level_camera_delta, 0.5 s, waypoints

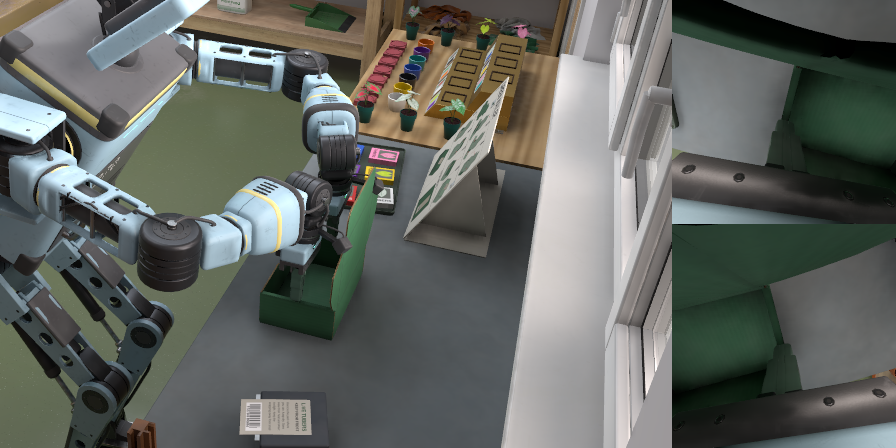R 4 1015 1275, -3 99 -13, -28 -14 -95, 0. L 72 1013 1486, 4 99 13, -28 14 -95, 0. Base. Camera 1108, 4 55 83, 100 -8 0

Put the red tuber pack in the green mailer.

R455464446511500497501 L508465585489500503501 B500500500
